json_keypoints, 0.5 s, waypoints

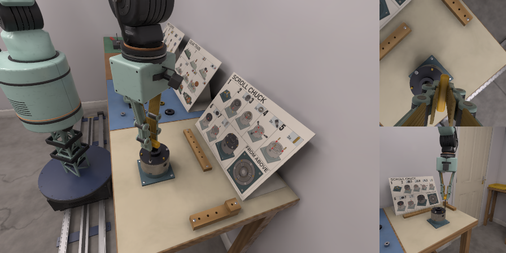R -288 -736 1049, 0 1 -100, -97 24 0, 14. Base. Camera -640 -920 1419, 77 15 -62, 27 -96 9
{"arm": {"points": [-288.2, -736.7, 1169.4, -271.3, -740.1, 1049.4, -304.6, -731.9, 1049.4]}, "base": [0.0, 0.0, 0.000]}

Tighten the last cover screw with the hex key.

{"arm": {"points": [-287.6, -735.5, 1175.7, -272.5, -733.9, 1055.7, -303.1, -737.2, 1055.7]}, "base": [0.1, 0.1, 0.000]}
